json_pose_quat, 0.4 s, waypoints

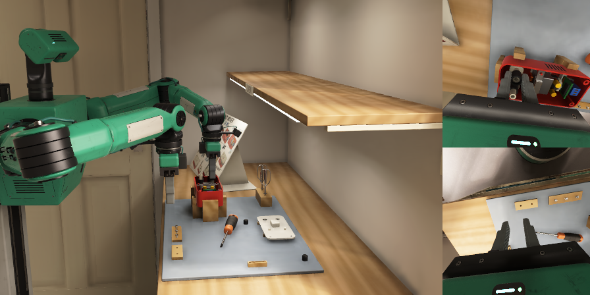R 467 -280 185, 0 1 -100, -10 99 0, 27. L 570 166 123, -1 1 -100, 11 -99 -1, 19. Base. Camera 595 -1499 577, 0 98 -21, 100 -1 -1
{"right": {"position": [0.467, -0.280, 0.185], "rotation": [0.000, -0.052, 0.999, 0.003], "gripper": 0.027}, "left": {"position": [0.570, 0.166, 0.123], "rotation": [0.003, -0.999, -0.053, 0.005], "gripper": 0.019}, "base": [0.000, 0.000, 0.000]}

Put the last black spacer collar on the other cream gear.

{"left": {"position": [0.571, 0.167, 0.114], "rotation": [0.002, -0.999, -0.053, 0.004], "gripper": 0.000}}
